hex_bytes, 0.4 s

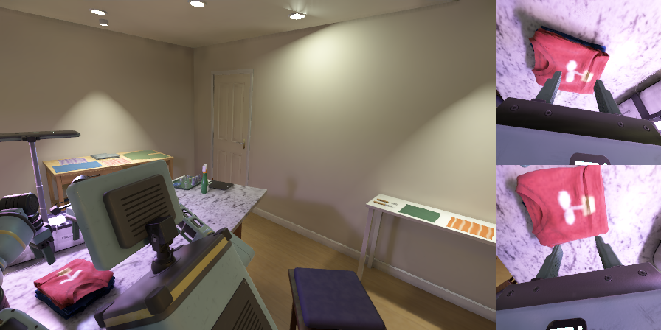R -610 545 860, -4 99 -11, -92 1 40, 58. L -658 544 739, 7 98 18, -91 -1 40, 58. Base. Camera 727, 1 25 97, 100 -5 0

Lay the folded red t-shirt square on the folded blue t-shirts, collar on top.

84E6A97267E17C87FF7848256AE7158008267FB791800800800
